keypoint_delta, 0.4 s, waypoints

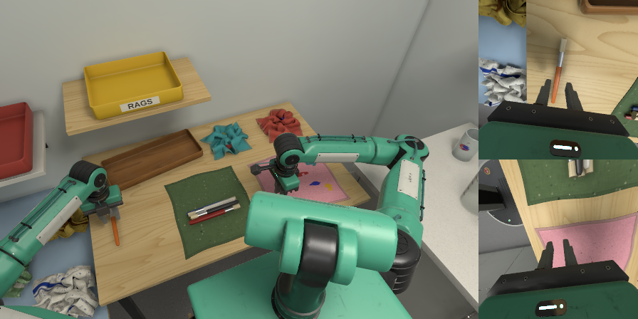R 138 835 603, -1 100 0, -38 -1 92, 21. L -403 871 533, 0 100 -1, 93 0 38, 30. Base. Camera 921, 0 74 67, 100 -1 0

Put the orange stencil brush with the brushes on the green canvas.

R500500500 L498501500500500500501500499 B500500500
